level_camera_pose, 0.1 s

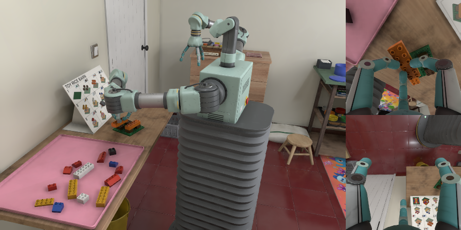R 143 446 1750, 0 100 0, -70 0 -71, 142, tips 0 -82 147, 71 41 147, -71 41 147. L -258 687 1378, 0 100 -1, -85 1 52, 22, tips 0 23 133, 15 -9 133, -14 -9 133. Base. Camera 777, 1 42 91, 100 -3 0
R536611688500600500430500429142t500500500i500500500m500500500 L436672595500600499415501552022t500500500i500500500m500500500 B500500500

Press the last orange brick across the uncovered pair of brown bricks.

R536611688500600501430500429142 L437672610500600500416500554008t500495497i494504496m506504496
